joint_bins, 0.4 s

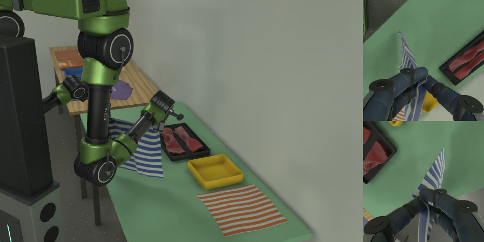R joints 7 -17 131 34 -62 160, 458 -162 294, 27 32 -91, -90 -24 -35, 0, tips 0 -5 146, 12 3 148, -12 3 147. L joints -26 -22 135 -24 -56 -140, 430 91 294, 37 -19 -91, 93 15 35, 0, tips 0 5 146, 12 -3 147, -12 -5 147. Torso joints 840. Base. Camera -763 -940 1014, 79 44 -43, 50 -87 3

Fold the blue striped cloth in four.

123 137 106 123 135 128 0 128 128 128 128 128 128 128 128 128 138 136 107 140 135 121 0 128 128 128 128 128 128 128 128 128 128 128 128 128
